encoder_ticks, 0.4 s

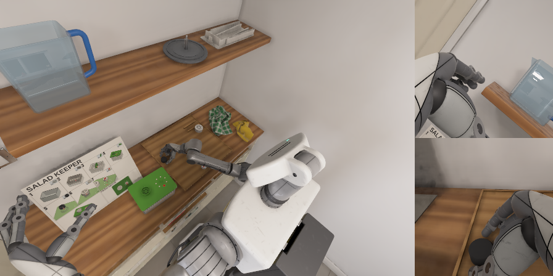R joints 13 12 -31 99 15 -52 56, 620 -37 29, 6 62 -79, 99 -10 0, 31, tips 13 17 134, 16 82 135, 7 47 79, -11 43 70. L joints 8 57 75 136 -98 86 -93, 362 410 635, 77 -62 -16, -64 -73 -24, 104, tips 9 10 133, 25 -112 135, 6 -113 135, -11 -113 131. Torso joints 885. Base. Camera 91 331 1083, 35 -52 -78, -70 -70 15
2199,2190,1700,3175,2218,1456,2689,31,13,17,134,16,82,135,7,47,79,-11,43,70,2141,2696,2907,3598,934,3026,994,104,9,10,133,25,-112,135,6,-113,135,-11,-113,131,885,0,0,2048

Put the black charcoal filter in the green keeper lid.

2198,2189,1700,3175,2217,1457,2689,26,14,23,134,16,80,135,7,47,81,-11,44,72,2141,2696,2907,3598,934,3026,993,104,9,10,133,25,-112,135,6,-113,135,-11,-113,131,885,0,0,2048
